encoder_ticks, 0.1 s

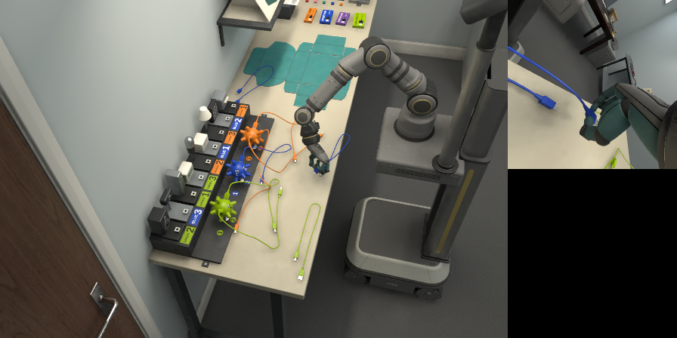R joints -5 38 24 100 30 58 -149, 375 271 60, 15 26 -95, -86 51 1, 6, tips 14 26 90, 15 51 91, 6 38 53. Torso joints 575. Base. Camera 175 1431 1491, 23 -60 -77, -96 -28 -7
1992,2482,2326,3183,2390,2704,357,6,14,26,90,15,51,91,6,38,53,575,0,0,2048

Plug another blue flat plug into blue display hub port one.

2046,2365,2332,3275,2473,2661,417,0,15,29,89,16,47,89,6,38,53,576,0,0,2048
